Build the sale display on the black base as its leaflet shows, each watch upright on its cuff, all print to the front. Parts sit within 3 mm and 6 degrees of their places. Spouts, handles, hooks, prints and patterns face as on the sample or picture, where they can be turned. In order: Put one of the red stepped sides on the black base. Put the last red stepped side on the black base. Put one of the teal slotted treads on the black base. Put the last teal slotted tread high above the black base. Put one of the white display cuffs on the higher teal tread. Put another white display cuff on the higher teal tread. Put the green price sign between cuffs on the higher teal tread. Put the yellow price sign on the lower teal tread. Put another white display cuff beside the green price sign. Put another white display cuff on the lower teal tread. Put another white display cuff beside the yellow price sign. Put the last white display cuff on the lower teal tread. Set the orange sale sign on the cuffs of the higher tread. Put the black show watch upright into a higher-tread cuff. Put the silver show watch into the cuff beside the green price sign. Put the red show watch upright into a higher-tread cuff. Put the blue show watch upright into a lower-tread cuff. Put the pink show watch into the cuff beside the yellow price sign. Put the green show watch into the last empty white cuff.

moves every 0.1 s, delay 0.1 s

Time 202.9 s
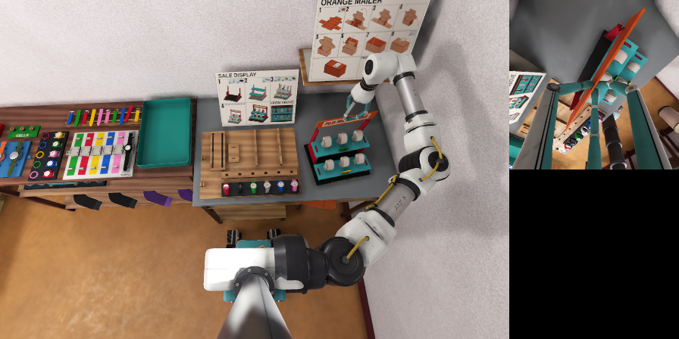C569 R606723397500600498520498402000t500493700i504504699m495504699e623657310

R499505499
R499506499
R499509499
R499510498
R499511498
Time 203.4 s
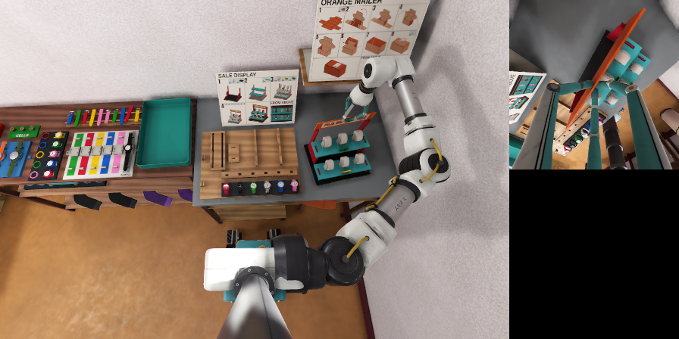C569 R606726397500600499521499402000t500493700i504504699m495504699e623658310

R499510498
R499510499
R499509499
hold
hold
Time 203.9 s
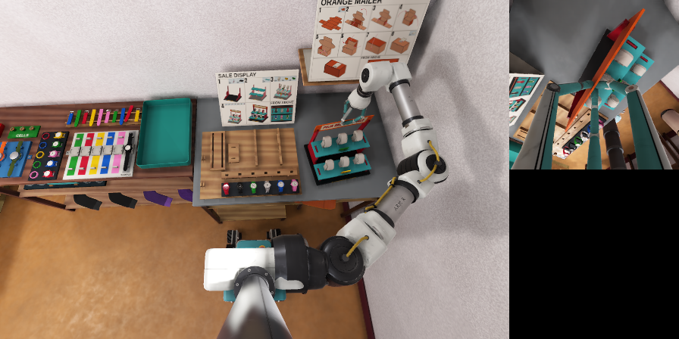C569 R606732397500600499521499402000t500493700i504504699m495504699e623661310

hold
R498499498
hold
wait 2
R499499499t500511495i488492494m512492494
Rt500504498i496497498m504497498
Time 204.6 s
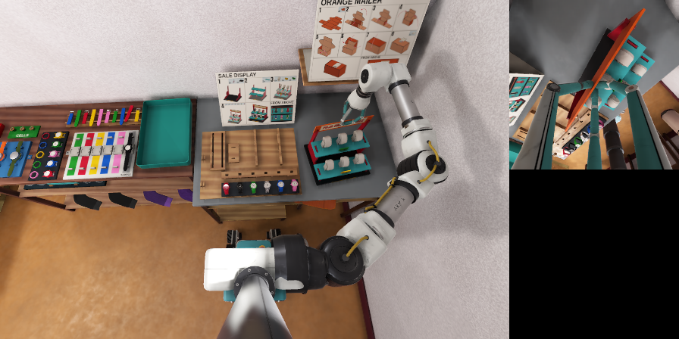C569 R606732397500600499521499402000t500493700i504504699m495504699e623661310

Rt500499500i501500500m499500500
Rt500499500i501501500m499501500
Rt500498500i501501500m498501500
Rt500498500i502501500m498501500
Rt500495500i506502500m495502500
Rt500495500i507502500m494502500
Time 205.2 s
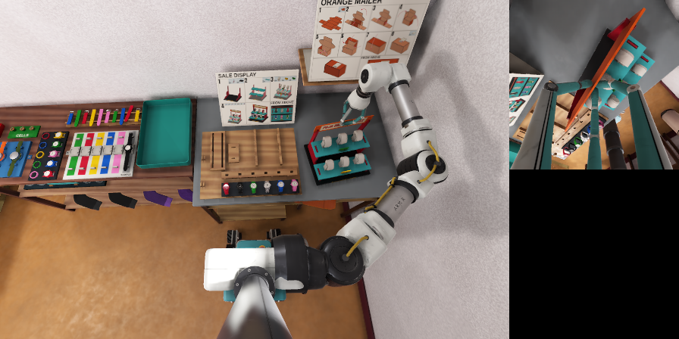C569 R606732397500600499521499402009t500488700i508507699m492507699e623661310

hold
hold
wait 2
R499493499
R499488499
R499481499
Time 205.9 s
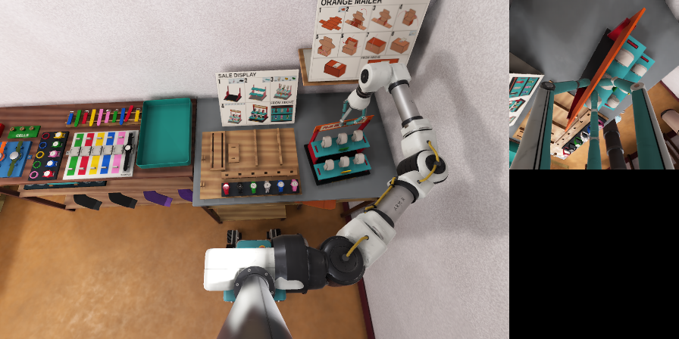C569 R606732397500600499521499402018t500485700i513508699m487508699e623661310

R497477498t500497500i503501500m497501500e500488500
R489474498t500491500i508504500m492504500e498488503
R480473498t500488500i511506500m489506500
R472473498
R469473498
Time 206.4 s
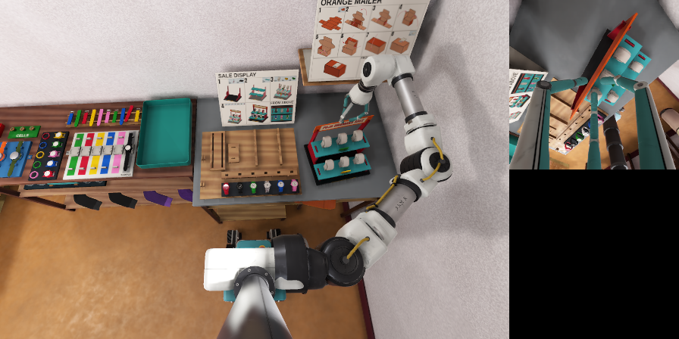C569 R602722397500600499521499402038t500474700i522513699m478513699e622656311

R473477499501500500500
R480484498
R489491498
hold
hold
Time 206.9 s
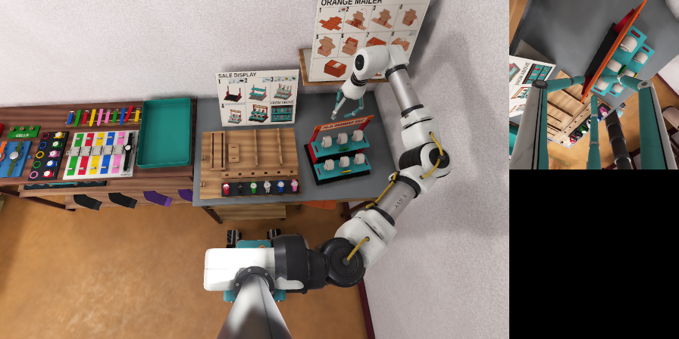C569 R593715397500600500521500402043t500472700i525514699m476514699e621653313

hold
B500500499
B498502492
B494505479
B489508463
B486511450
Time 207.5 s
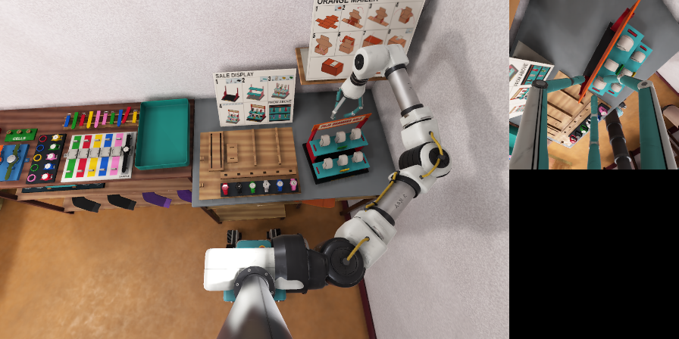C569 R593715396500600499521499402043t500472700i525514699m476514699e620653311

B483514439
B481516431
B480516427
B481516428
B481515431
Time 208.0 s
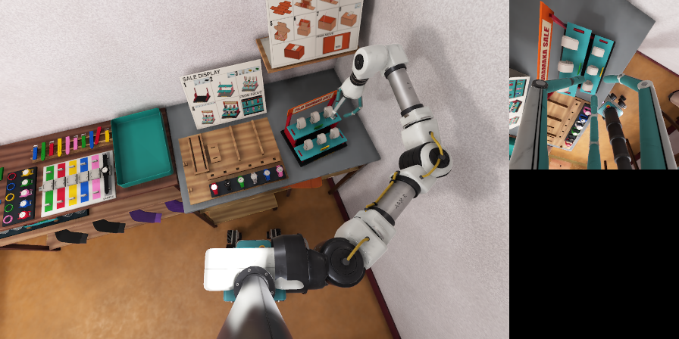C569 R593714397500600500521500402043t500472700i525514699m476514699e620653312

B483514438
B486512448
B490509461
B493505477
hold
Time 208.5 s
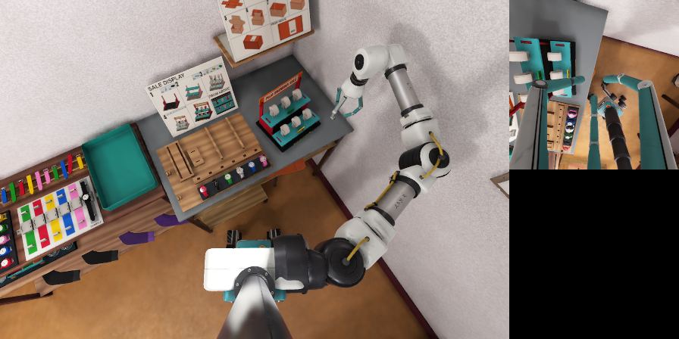C569 R593714397500600500521500402043t500472700i525514699m476514699e621654313

hold
hold
hold
hold
hold
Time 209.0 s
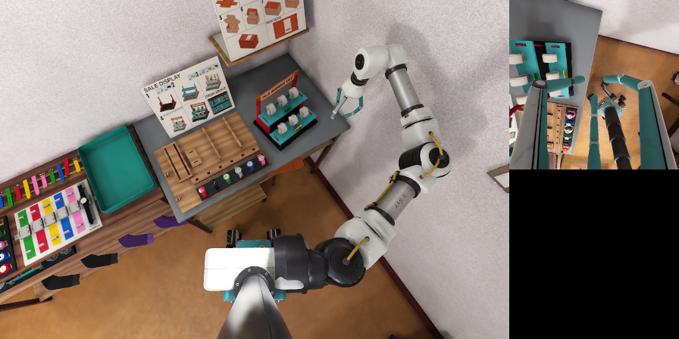C569 R594715397500600500521500402043t500472700i525514699m476514699e621654313

hold
R494499497500498500500
R489499494500495500500
R478502489500491500500
R467506484500486500500
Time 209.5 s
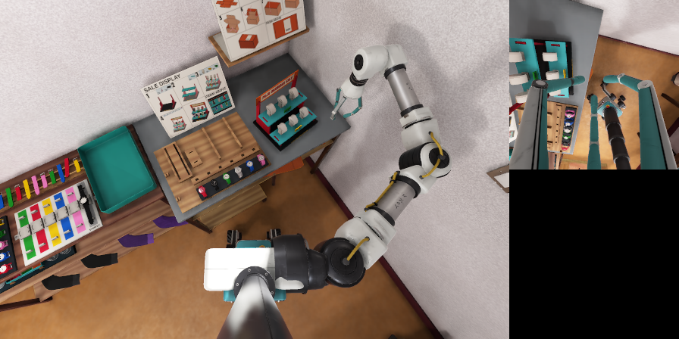C569 R591715396500600500524500403043t500472700i525514699m476514699e621654312

R453512478500481500500
R441516474500477500500
R433518470500474500500
R428519469500473500500
R427520467500473500500
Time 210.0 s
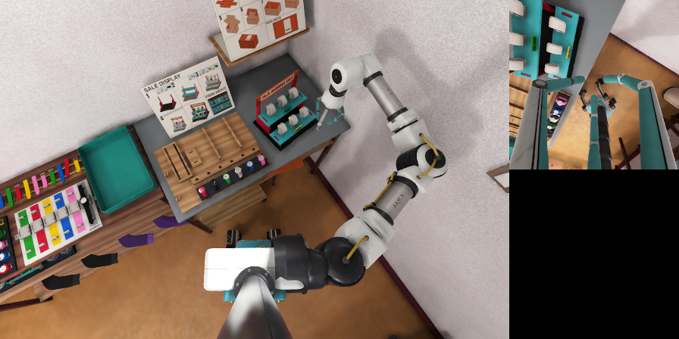C569 R569721386500600500553500415043t500472700i525514699m476514699e619658314

R426520467500473501500
R426521467500474501500
R426521467499474501500e473511522
R427521468499474500500e470511523
R427522468500474500500e466511524
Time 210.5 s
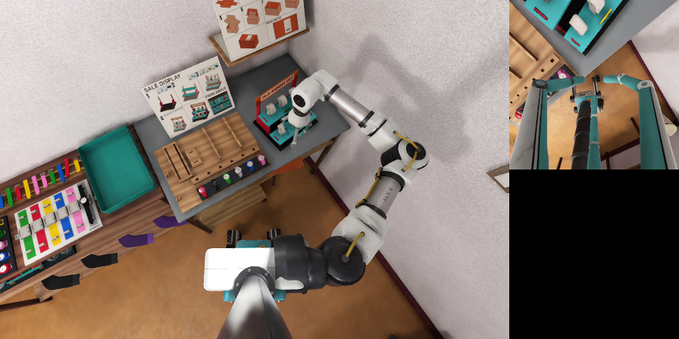C569 R538730373500600500582500442043t500472700i525514699m476514699e609662324

R427523468500475501500
R427523468500475501500
R427523468500475501500
R427524469500474500500
R428525469500474500500
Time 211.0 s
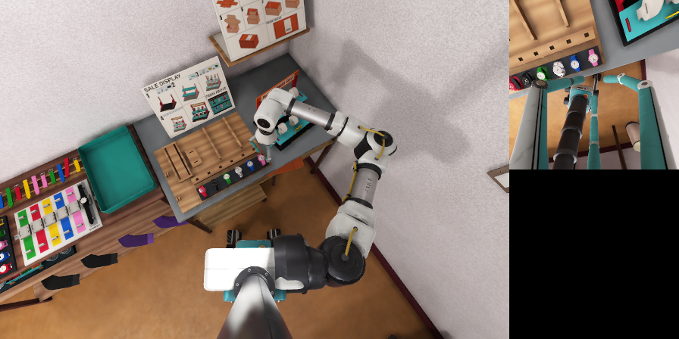C569 R507741360500600500597500477043t500472700i525514699m476514699e589669335

R428526470500474500500
R428527470500474501500
R428528470500473501500
R430528471500473501500
R433529472500473501500
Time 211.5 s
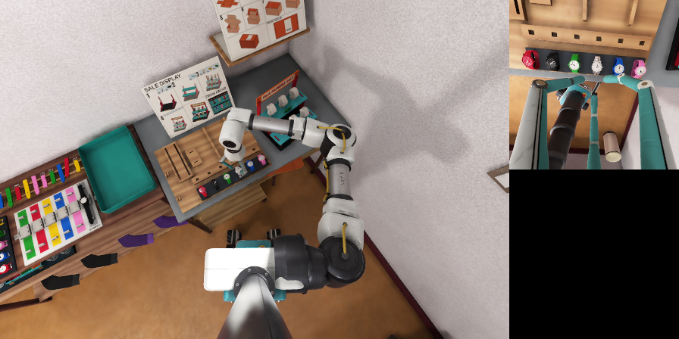C569 R477753347500600500599500517043t500472700i525514699m476514699e562676341

R441527476501476501500
R451524480501480500500
R464519485501485500500
R476515490500490500500
R487512495500494501500
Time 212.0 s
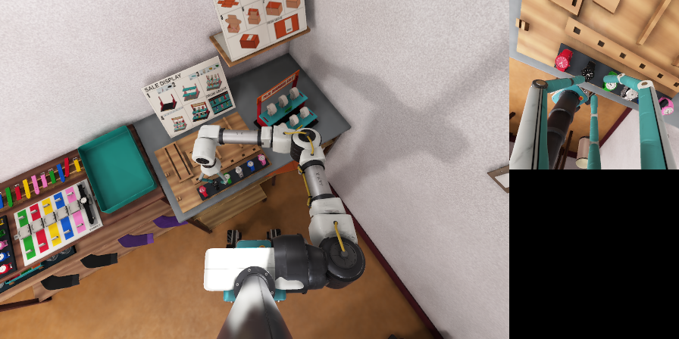C569 R457763339501600500589499545043t500472700i525514699m476514699e544680340

R495511498
R499507499
R500503499
hold
hold
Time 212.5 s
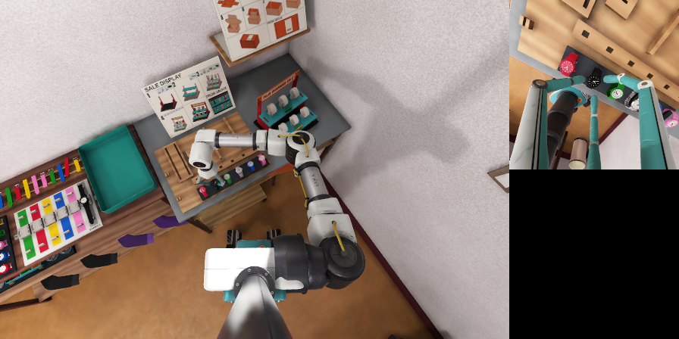C569 R454767338500600500587500550043t500472700i525514699m476514699e542683339

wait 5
R500500500
hold
hold
hold
hold
R499503499
R500507498
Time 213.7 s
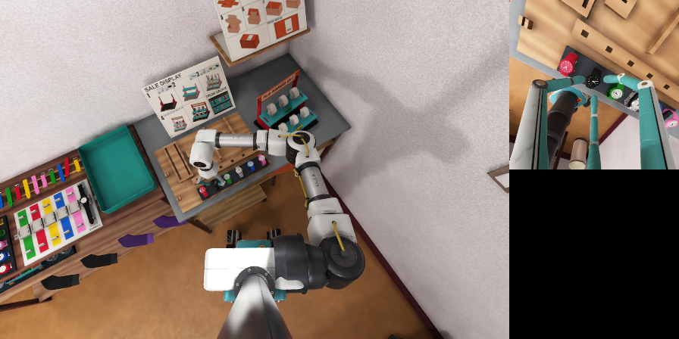C569 R454767338500600500587500550043t500472700i525514699m476514699e542683339

R500513498
R500516499
R500515499
R499512499
hold
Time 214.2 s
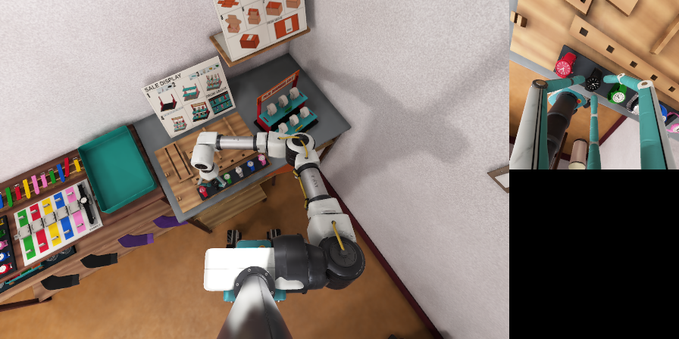C569 R454773338500600500587500550043t500472700i525514699m476514699e542686338

hold
hold
Rt500503500i498499500m502499500
Rt500509500i493496500m507496500
Rt500512500i490494500m510494500
